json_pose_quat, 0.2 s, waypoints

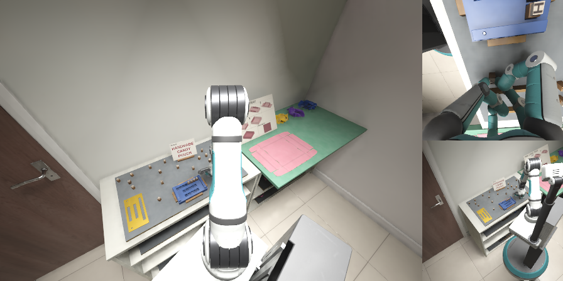R 353 -290 44, 0 0 -100, 24 -97 0, 28, tips 0 28 100, 25 -8 109, 8 8 146, -16 22 108, -11 -5 146. Base. Camera -1 125 854, 51 -53 -67, -72 -69 0
{"arm": {"position": [0.353, -0.290, 0.044], "rotation": [0.001, 0.993, 0.119, 0.001], "gripper": 0.028, "thumb": [0.000, 0.028, 0.100], "index": [0.025, -0.008, 0.109], "middle": [0.008, 0.008, 0.146], "ring": [-0.016, 0.022, 0.108], "little": [-0.011, -0.005, 0.146]}, "base": [0.000, 0.000, 0.000]}

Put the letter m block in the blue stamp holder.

{"arm": {"position": [0.355, -0.288, 0.071], "rotation": [-0.001, 0.970, 0.244, 0.000], "gripper": 0.013, "index": [0.026, -0.008, 0.109], "middle": [0.002, 0.003, 0.142], "ring": [-0.016, 0.022, 0.109], "little": [-0.004, 0.000, 0.142]}, "base": [0.000, -0.001, 0.000]}
